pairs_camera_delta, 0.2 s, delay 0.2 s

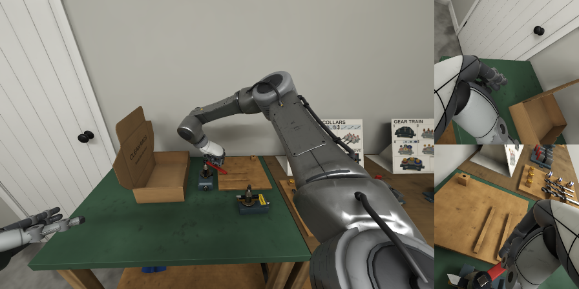R -13 90 774, -8 73 68, 99 12 -1, 0, tips 23 48 87, 18 54 133, 6 47 81, -11 43 71. L -340 160 360, 46 -16 88, 86 -16 -48, 104, tips 9 10 133, 25 -112 135, 6 -113 135, -11 -113 131. Base. Camera 573, 0 -87 -48

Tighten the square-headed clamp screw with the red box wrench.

R: position x=-29 y=+15 z=-27 rotation rx=-0.9 ry=-0.3 rz=+0.6 thumb thumb_x=+0 thumb_y=+0 thumb_z=+0 index index_x=+0 index_y=+0 index_z=+0 middle middle_x=+0 middle_y=+0 middle_z=+0 ring ring_x=+0 ring_y=+0 ring_z=+1 | L: position x=+0 y=+0 z=+0 | base forward=+0 left=+0 turn_left=+0.0
